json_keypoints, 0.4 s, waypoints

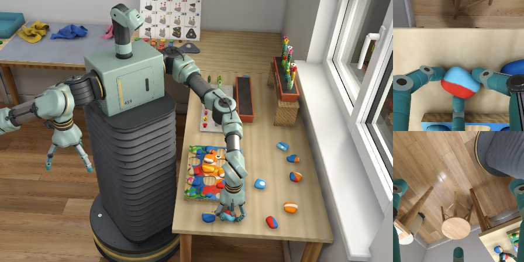R 279 -360 262, 0 0 -100, 17 99 0, 142, tips 0 -82 147, 71 41 147, -71 41 147. L 645 72 15, 2 0 -100, -17 -99 0, 43, tips 0 30 146, 26 -15 146, -25 -15 146. Base. Camera 1298 -611 1181, -61 48 -63, 60 80 2
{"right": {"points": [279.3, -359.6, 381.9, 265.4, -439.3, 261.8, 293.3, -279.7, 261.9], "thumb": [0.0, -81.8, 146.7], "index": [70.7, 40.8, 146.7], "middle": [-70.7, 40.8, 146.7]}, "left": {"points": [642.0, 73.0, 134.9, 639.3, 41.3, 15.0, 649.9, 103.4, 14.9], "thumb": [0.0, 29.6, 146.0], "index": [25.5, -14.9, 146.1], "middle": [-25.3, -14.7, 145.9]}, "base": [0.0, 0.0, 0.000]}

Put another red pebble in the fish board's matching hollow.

{"right": {"points": [279.2, -359.5, 381.9, 265.3, -439.3, 261.9, 293.2, -279.6, 262.0]}, "left": {"points": [641.2, 73.0, 144.7, 640.0, 50.0, 24.8, 647.6, 94.6, 24.7], "thumb": [0.0, 19.6, 143.0], "index": [12.5, -7.3, 141.5], "middle": [-13.8, -7.9, 141.5]}, "base": [0.1, 0.1, 0.000]}
